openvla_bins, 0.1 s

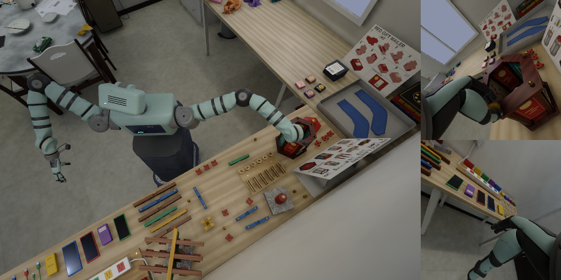R -800 179 1175, 4 44 90, 1 90 -44, 81, tips 13 -10 103, 18 89 104, 3 90 105. L 445 -29 1171, 7 45 89, -40 83 -39, 22, tips 13 -22 104, 18 -57 106, 3 -57 106. Base. Camera 2052, -4 -44 -90

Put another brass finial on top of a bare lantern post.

128 128 128 128 128 128 255 128 128 128 128 128 128 128 128 128 127 126 123 128 128 129 74 128 129 128 128 128 128 128 127 128 128 128 128
